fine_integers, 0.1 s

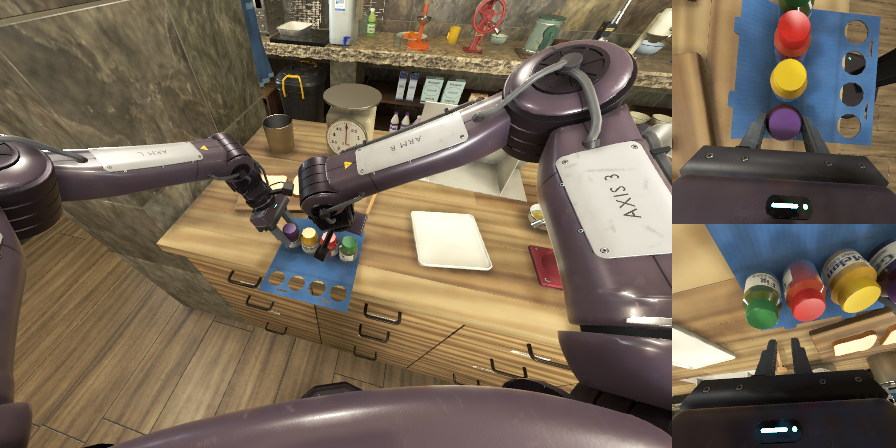R 530 -87 95, 51 -23 -83, 47 88 4, 20. L 553 71 47, -15 -38 -91, -93 37 0, 49. Base. Camera 129 -8 585, 63 -8 -77, -12 -99 0
53020,-8665,9452,6350,24751,-1335,2030,55344,7143,4711,15641,-22936,3330,4851,0,0,0

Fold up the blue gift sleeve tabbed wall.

52953,-9485,9584,8148,25331,-1058,2030,55225,7037,3845,15641,-22930,3307,3861,-5,-17,3
